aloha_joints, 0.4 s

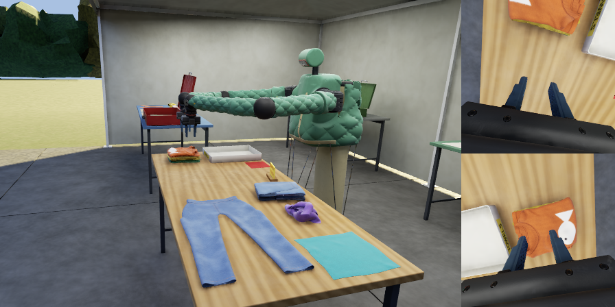R joints 83 37 -81 85 -92 90 -43, 901 -184 219, 0 10 -99, 100 -1 0, 40. L joints 89 22 -90 79 92 -84 -33, 902 -12 220, 0 -11 -99, -100 0 0, 39. Torso joints 679. Base. Camera 1295 2006 644, -30 -92 -25, -95 30 3
[1.554, 0.388, -1.565, 1.383, 1.606, -1.469, -0.583, 0.35, 1.457, 0.651, -1.416, 1.482, -1.607, 1.567, -0.744, 0.36, 0.679, 0.000, 0.000, 0.000]

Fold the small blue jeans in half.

[1.554, 0.387, -1.565, 1.383, 1.605, -1.469, -0.582, 0.35, 1.457, 0.651, -1.416, 1.482, -1.608, 1.567, -0.744, 0.36, 0.679, 0.006, 0.094, -0.003]
